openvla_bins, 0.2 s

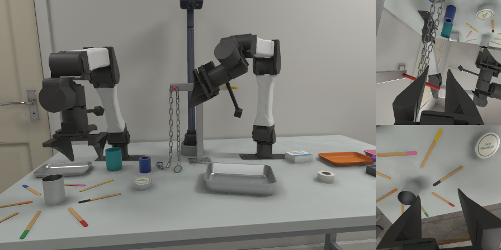R -277 87 674, 3 98 20, 100 -4 4, 75. L 19 -67 790, -84 38 40, -32 26 -91, 37. Camera 1131, -1 -98 -19

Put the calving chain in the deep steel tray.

128 128 128 128 128 128 255 126 124 134 130 136 139 127
